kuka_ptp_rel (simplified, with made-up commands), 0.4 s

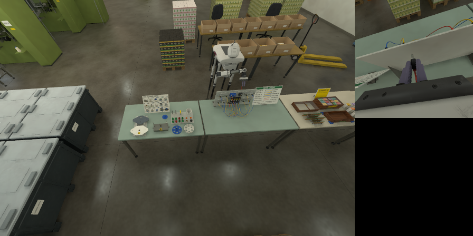R joints 57 114 -54 129 85 -94 82, 665 86 353, 72 -4 -69, -7 -100 -1, 13. Torso joints 603. Base. Camera 2221 -1008 1783, -59 1 -81, 8 100 -4

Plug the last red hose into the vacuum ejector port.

PTP_REL {A1 -7.66, A2 -1.77, A3 7.36, A4 -7.41, A5 0.36, A6 0.68, A7 -14.64}
GRIP(0.5)
